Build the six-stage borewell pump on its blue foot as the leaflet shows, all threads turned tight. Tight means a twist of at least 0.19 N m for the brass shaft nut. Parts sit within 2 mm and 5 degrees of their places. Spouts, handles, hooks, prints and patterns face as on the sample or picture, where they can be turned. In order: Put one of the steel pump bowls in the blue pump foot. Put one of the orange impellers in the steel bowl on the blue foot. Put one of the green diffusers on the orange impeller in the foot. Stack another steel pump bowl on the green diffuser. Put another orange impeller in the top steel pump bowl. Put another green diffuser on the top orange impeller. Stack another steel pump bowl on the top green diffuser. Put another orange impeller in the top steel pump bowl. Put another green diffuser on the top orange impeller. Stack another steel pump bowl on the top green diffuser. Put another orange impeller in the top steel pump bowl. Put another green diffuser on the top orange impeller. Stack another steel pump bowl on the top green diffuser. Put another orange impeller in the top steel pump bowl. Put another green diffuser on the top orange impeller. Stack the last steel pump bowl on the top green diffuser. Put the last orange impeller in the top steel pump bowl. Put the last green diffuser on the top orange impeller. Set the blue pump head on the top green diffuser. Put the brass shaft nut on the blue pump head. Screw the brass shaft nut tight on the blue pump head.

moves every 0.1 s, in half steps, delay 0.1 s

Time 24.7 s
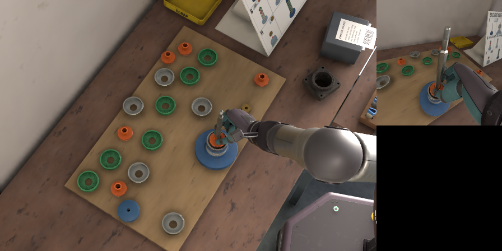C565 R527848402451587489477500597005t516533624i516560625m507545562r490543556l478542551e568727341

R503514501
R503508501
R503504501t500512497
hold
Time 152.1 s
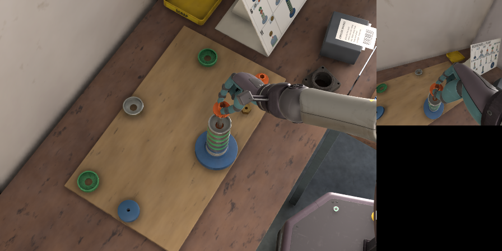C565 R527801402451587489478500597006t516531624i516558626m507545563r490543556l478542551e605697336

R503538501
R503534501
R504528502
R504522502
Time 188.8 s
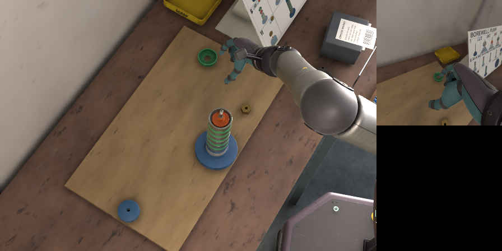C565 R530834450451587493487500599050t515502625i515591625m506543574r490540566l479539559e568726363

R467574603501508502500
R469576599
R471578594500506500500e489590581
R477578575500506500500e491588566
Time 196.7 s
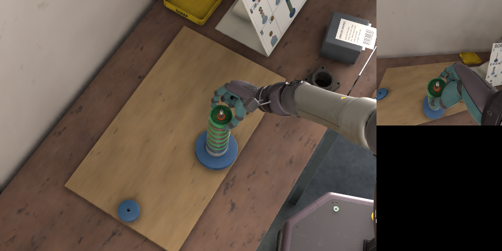C565 R526816403456586476453500588036t516510624i515577626m506545563r490543556l478541551e589705341

R501502502
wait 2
R503502501t500509500i501491499
Rt500503500i500497500
Rt500499500i500501500
R504498502t500497500i500503500
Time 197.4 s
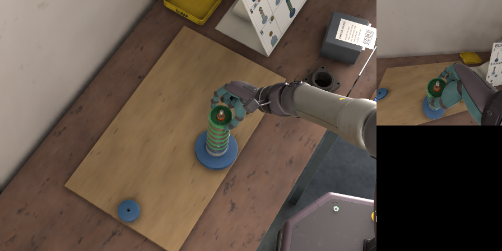C565 R526816403455586476453500588038t516509624i516578626m506545563r490543556l478541551e588706341

R514492507t500495500i500505500
R522484515t500489500i500515500m500499505r500498504l500499502
R522474519502500499500t499494500i499512500m500498507l500498505
R508468519501498497500t499498500m500498507r500498507l500499504
R473468506501498497500t499502500i500501499m500500506r500500504
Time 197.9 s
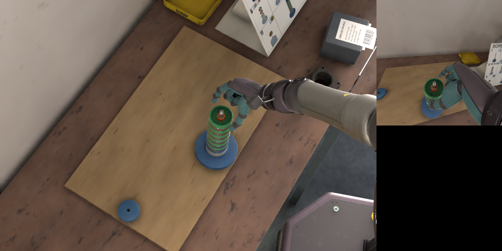C565 R529815405456587476453500588053t516500624i515591626m506544567r490541559l478540553e590704343

R435472492502498496500m500500505r500500504l501500502
R404486474502498496500r500500502e489506505
R387500459r500500502l500500502e470520498
R385522446502498499500r500500502l500500502e449538484
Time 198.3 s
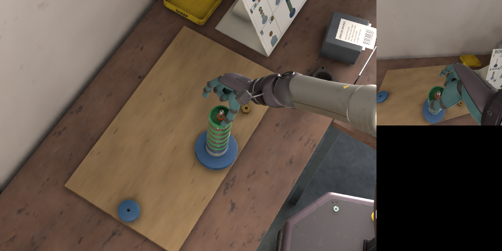C565 R520810404458588477452500588051t515502624i515591625m506543574r490541564l479540557e593701346

R391540436e437552470
R402556428r500499501e432566451
R411566422e430576438
R417574421l501499501e433584431
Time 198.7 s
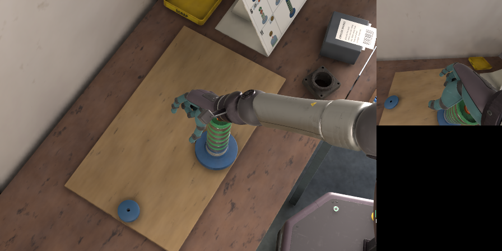C565 R501816394459588477451500587051t515502624i515592625m506543574r490541566l478540559e584709342

R423578419499502503500
R427580419
R429582418498502504500
R432584418
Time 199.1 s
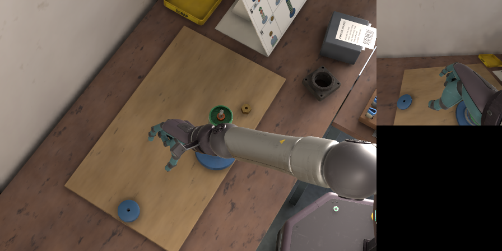C565 R487829381458588477451500587051t515502624i515592625m506543574r490540566l479539560e574723331

R434586419
R436588420499502503500
R440590427
R452588438499502503500
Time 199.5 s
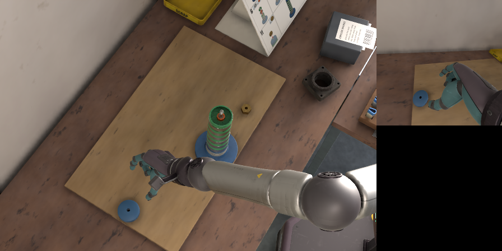C565 R475843367457587476452500588051t515502624i515592625m506543574r490540566l479539560e567738322

R466582455
R481564474
R492544488
R498524497
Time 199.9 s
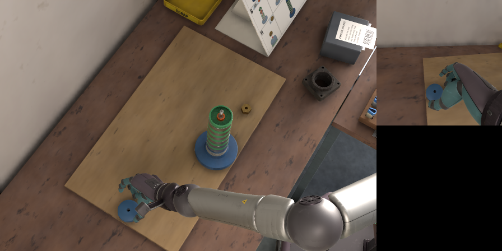C565 R468858358456587477453500588051t515502624i515592625m506543574r490540566l479539560e564754317

hold
hold
hold
hold
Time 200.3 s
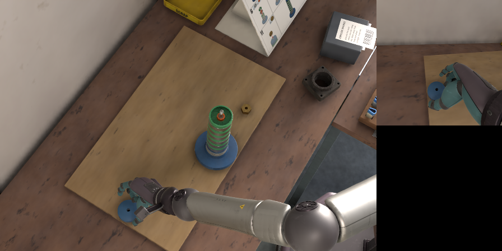C565 R467861357456587477453500588051t515502624i515592625m506543574r490540566l479539560e563757316

R502512503t500505500i500493500
R502526503
R502536503i500493500
R501532502t500504500i500494500
R503522501t500504500i500494500
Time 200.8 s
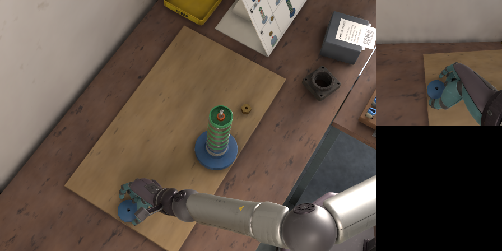C565 R467864357456587477453500588043t515506624i515585625m506543574r490540566l479539560e563761316

R503512501t500504500i500494500
Rt500504500i500495500
Rt500504500i500500501
Rt500501500i500499500
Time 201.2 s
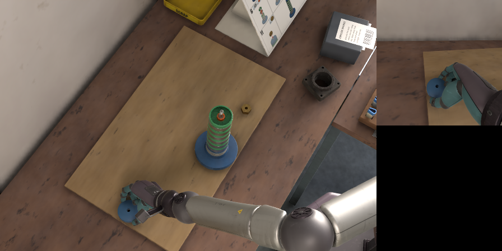C565 R468868357456587477453500588036t515510624i515579625m506543574r490540566l479539560e562764315

Rt500505500i500494500m500500499r500500499l500500499
Rt501508499i501489498m500500497r500500497l500500497
Rt501510499i501488498l501500497
Rt501512499i501487498m500500497r500500497
Rt500513499m500500497r500500497l501501497
Rm500500497
Rm500500497r500500497l500500498
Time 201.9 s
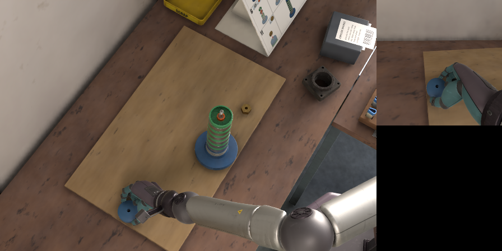C565 R468868357456587477453500588034t515511624i515577625m506543570r490540562l479539556e562764315

Rm500500497r500500497l500500498
hold
R501496502m500500497r500501498l500501498
hold
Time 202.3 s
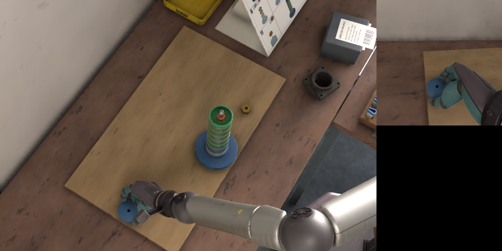C565 R468868357456587477453500588034t515511624i515577625m506544566r491540559l479540553e562764315

hold
R502482503m500501498r499501499l500501499
R505464504
R511430509
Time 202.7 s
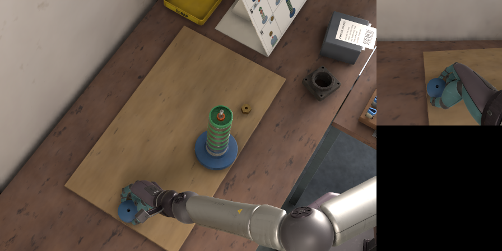C565 R467867357456587477453500588035t514511624i515577625m506544564r490541557l479541552e562764316

R522404519r500501499l500501499
R535386532
R550382546
R561386556t502512499r500502499
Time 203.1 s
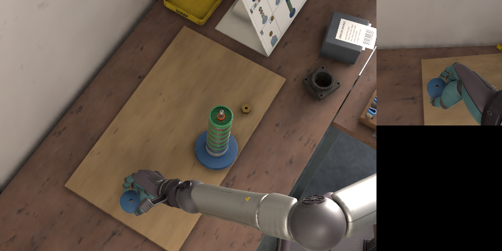C565 R471851361456587477453500588035t514511624i515577625m506545563r490542556l478542551e565750317

R568392563499500498500e539390537
R573398567e544394541
R576400568e550398546
R578400568e555398555
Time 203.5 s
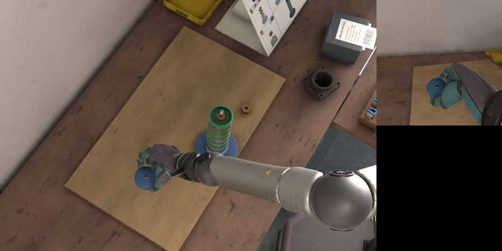C565 R482834371456587477453500588035t514511624i515577625m506545563r490543556l478542551e571731322

R582402566e561398560
R585406566502498499500e568400568
R586410565e575406570
R592414567e583414572
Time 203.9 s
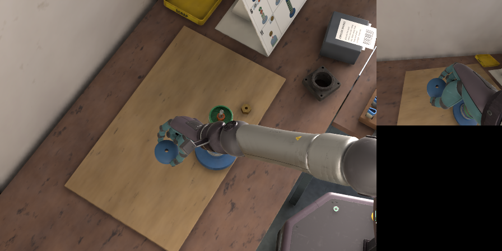C565 R495818382457587477452500588035t514511624i515577625m506545563r490543556l478542551e581714331

R597420568500500500500e589420570
R603430566498502501500e592430564
R606442567e588442557
R600462561e572460544
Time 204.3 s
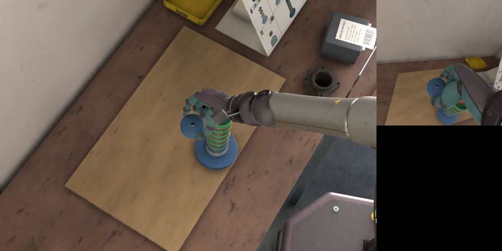C565 R511805393456587477453500588035t514511624i515577625m506545563r490543556l478542551e596700342

R587480553498500501500e549474530
R564496539e525488517
R544504526e507496507
R524504515e499500503
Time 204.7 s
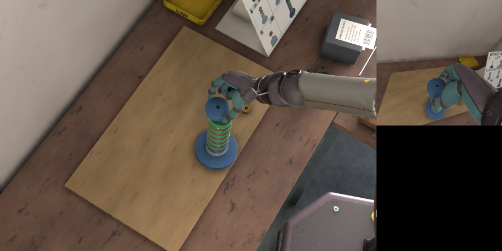C565 R524802402456587476453500588035t514511624i515577625m506545563r490543556l478542551e605695347

Re498500501
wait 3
R503498501
hold
R503500501
hold
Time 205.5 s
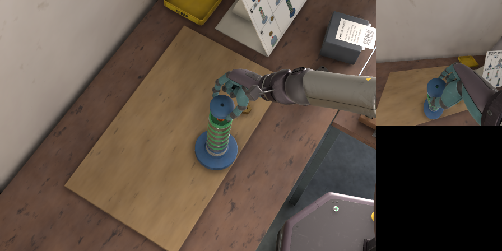C565 R526802403456587476453500588035t514511624i515577625m506545563r490543556l478542551e605695348

hold
hold
R503504501
R503512501
R503524501
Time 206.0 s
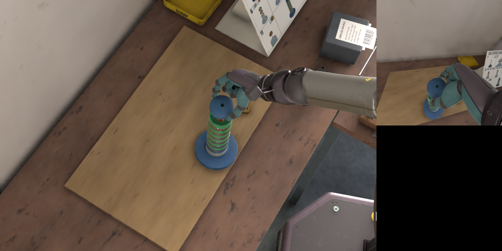C565 R526803403456587476453500588035t514511624i515577625m506545563r490543556l478542551e605695347

R503530501
R504532502
R503528501
R506524501
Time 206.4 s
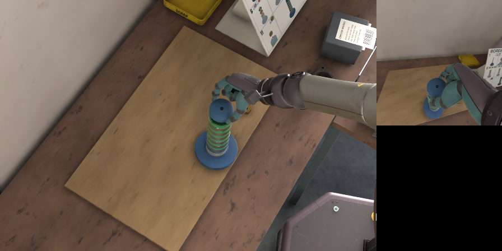C565 R526808403456587476453500588035t514511624i515577625m506545563r490543556l478542551e599698345

R504522499
R503518501
R503514501
hold
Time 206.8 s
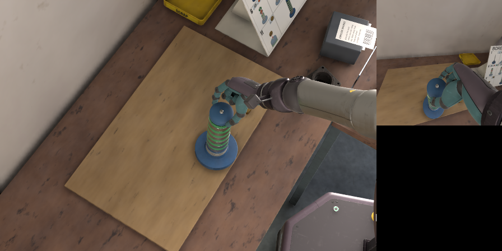C565 R527812403456587476453500588035t514511624i515577625m506545563r490543556l478542551e594701343

R503502501
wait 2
R501502502t500506500i500494500
Rt499500500i500500501
Rt500498500i500502500
R506500501t500496500i500504500
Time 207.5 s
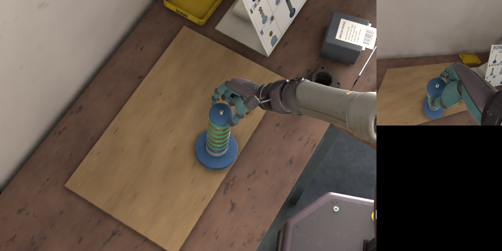C565 R526813403456587476453500588036t515511624i515578626m506545563r490543556l478542551e592702343

R517494508t500490500i500512499m500499503r500499502l500499501
R532486515i500512500m500500506r500496504l501497503
R549478527t500495500m500500506r500499505l500499504
R559476531t501500500m500500506r500499503l500499503
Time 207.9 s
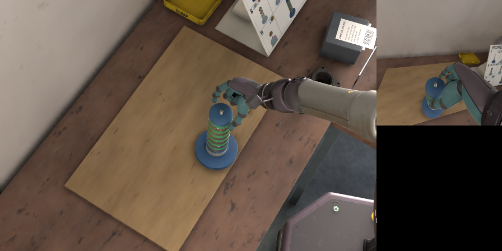C565 R528812404456587476453500588049t515502624i515589625m506544566r490542557l478541552e593701344

R547482524t500501500m500500505r500500506l500499506
Rt500501500m500499504
Rm500500503r500499505
Rr500500502
